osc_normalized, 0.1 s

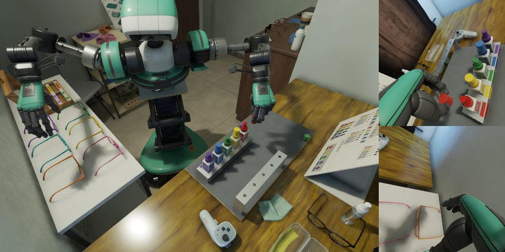R 443 -398 277, 0 0 -100, 100 0 0, 96, tips 15 -12 123, 21 106 124, 4 106 125, -13 107 122, -28 104 102. L 512 329 182, 0 1 -100, -99 16 0, 15, tips 15 -32 124, 25 -61 126, 6 -62 125, -10 -40 59, -21 -39 53. Base. Camera 1017 -14 706, -70 11 -70, 21 98 -5

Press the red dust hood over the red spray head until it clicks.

[0.000, 0.000, 0.000, 0.000, 0.000, 0.000, -1.00, 0.000, 0.000, 0.000, 0.000, 0.000, 0.000, 0.000, 0.000, 0.000, 0.000, 0.000, 0.000, 0.000, 0.000, 0.000, -0.017, -0.039, -0.024, -0.004, -0.001, -0.022, 0.99, 0.000, 0.000, 0.000, 0.000, 0.000, 0.000, 0.000, 0.000, 0.000, 0.000, 0.000, 0.000, 0.000, 0.000, 0.000, 0.000, 0.000, 0.000]
